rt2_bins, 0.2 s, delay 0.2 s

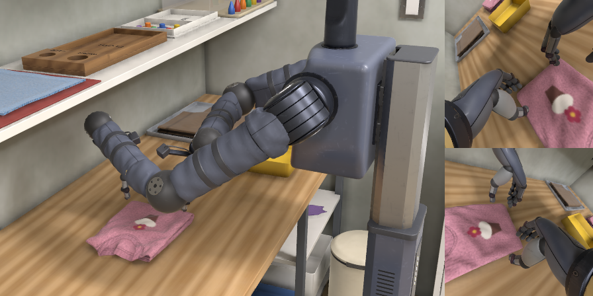R 411 117 79, 9 13 -99, 72 -69 -3, 46, tips 15 16 124, 21 77 125, 4 77 125, -13 78 122, -28 80 109. L 556 110 73, -8 17 -98, 15 98 16, 46, tips 15 -16 124, 21 -77 125, 4 -77 126, -13 -78 122, -28 -80 109. Base. Camera -294 1288 798, 41 -83 -39, -90 -44 -2

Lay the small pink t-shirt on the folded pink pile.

0 130 122 125 131 128 114 134 128 128 128 128 128 128 128 128 128 128 128 128 128 128 128 128 122 126 128 130 127 133 128 128 128 128 128 128 128 128 128 128 128 128 128 128 128 128 128 128
